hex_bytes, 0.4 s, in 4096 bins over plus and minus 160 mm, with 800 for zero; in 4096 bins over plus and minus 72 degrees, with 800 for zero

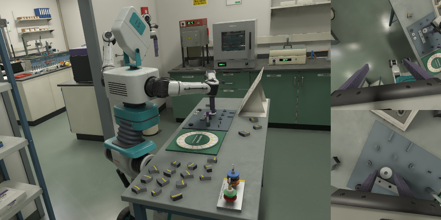R 275 652 1807, 0 100 0, -3 0 -100, 62. L -138 242 2001, 0 100 0, 72 0 -69, 128. Base. Camera 1519, -3 32 95, 100 10 0

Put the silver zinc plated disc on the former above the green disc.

8028009117FA7FD7FFA82800800800800800800000800800800
